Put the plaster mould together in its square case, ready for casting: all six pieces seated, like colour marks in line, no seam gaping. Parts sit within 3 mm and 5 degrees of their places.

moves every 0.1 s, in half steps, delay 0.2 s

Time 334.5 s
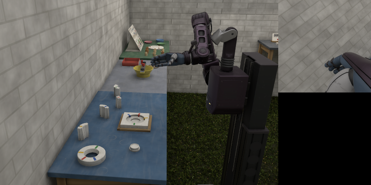C522 R523583541428517433432501574081t513490603i518589604m503590605r489590602l476588586e580548610

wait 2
Ri501500500r500491501l500498501
Rm501500500r500464495l502480506
Ri502500500m502500500r502446473l505455497
Rr502455456l506448474
Rl504465460
hold
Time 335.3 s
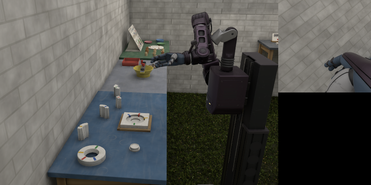C522 R523583541428517433432501574081t513490603i519589604m505590605r490544589l479556590e580548610

Rl500499486
Rr500500498l501500498
R499502498r500500498l501500498
R499508498500500496500
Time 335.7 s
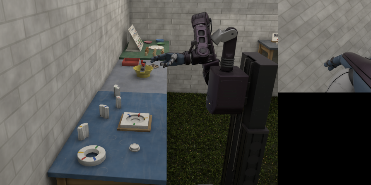C522 R523583541428517433432501574081t513489603i520589604m505590605r491533559l482532553e580548610

R497518499499502487500r500500498
R496532500498502478500l500500499e490504504
R494544502495502470500e488504503
R496554500494502464500r500500499e483506503
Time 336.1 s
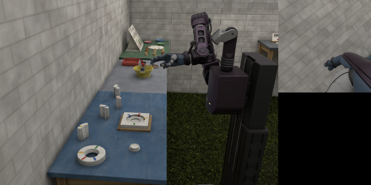C522 R522587541429522433433508574081t513489603i520589604m505590605r491533557l483532551e578549611

R501566497492502453500e476508503
R508576495489504445500r500501499e473512505
R517580489485504439500e468514506
R525578484480502435500e465516508
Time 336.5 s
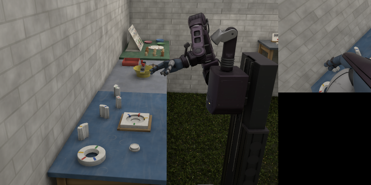C522 R523599541436537433439529574081t513489603i520589604m505590605r491533556l482532550e574550611

R537576477474504429500e461518510
R546568468466506424500e459522510
R553554457461508420500e455526512
R555536449456510419500e454528513
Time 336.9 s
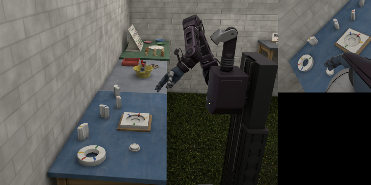C522 R529615537456552427465565567081t513489603i520589604m505590605r492534556l482532550e566554613

R550516440449516419500e454532513
R539496435443522418500e452536514
R522476434442530419500e452538514
R499460434441538421500e452542514
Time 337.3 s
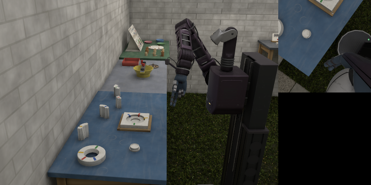C522 R541621526476544413517590540081t513489603i520589604m505590605r492534556l482532550e557560615

R473454442440546424500e452544514
R444454453442552428500e455546514
R419460469449560430500e457548515
R399476483456566431500e459550514
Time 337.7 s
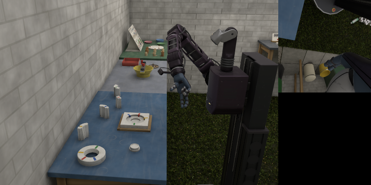C522 R536611512463517409573566483081t513489603i520589604m505590605r492534556l482532550e548569617

R386494499463570431500e461552513
R380518516474572433500
R384542530483570435500
R394562541490570435500e470552512
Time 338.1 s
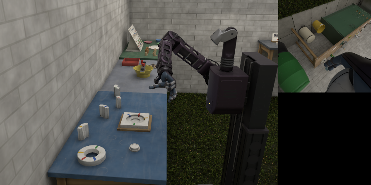C522 R515609511434519427575522438081t513489603i520589604m505590605r492534556l482532550e540579619

R411580549497566436500e472552513
R431594555504558436500e477548512
R451596557508552438500e480544510
R470596554509546440500e484540508
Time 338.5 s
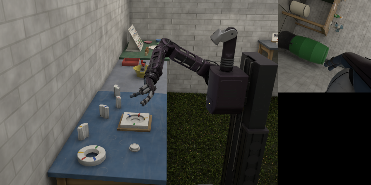C522 R492627523424555465534488407081t513489603i520589604m505590605r492534556l482532550e535589622

R487590551511540443500e486538509
R502584544512532448500e488536507
R512574537512526452500
R518562532512520459500
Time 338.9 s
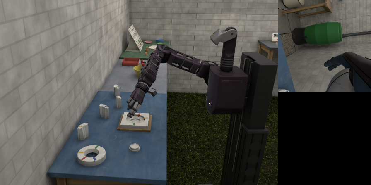C522 R488645534444582488503488401081t513489603i520589604m505590605r492534556l482532550e531597624

R519548526509516466500
R520538520506512472500
R516526514505508478500
R513516509505506485500
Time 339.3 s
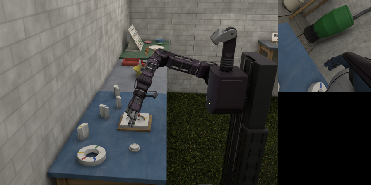C522 R493659542471596501486497401081t513489603i520589604m505590605r492534556l482532550e530602625

R507506503
hold
hold
hold
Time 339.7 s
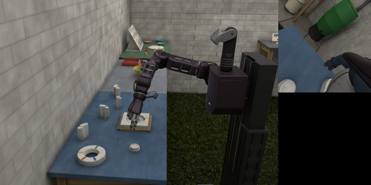C522 R494661543478597504483500401081t513489603i520589604m505590605r492534556l482532550e530603625

hold
R502498496
hold
R503498498
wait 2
R502514499t500505501i500494501m500494500
